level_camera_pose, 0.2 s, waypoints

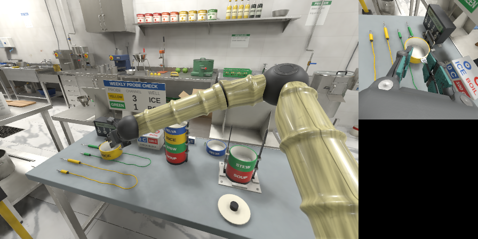R -296 388 573, -55 61 57, 72 0 69, 36. Head -6 26. Camera 531, 0 44 90, 100 0 0
R426597393445561557572500569036 E500500

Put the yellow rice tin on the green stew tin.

R413598397444560558572500570036
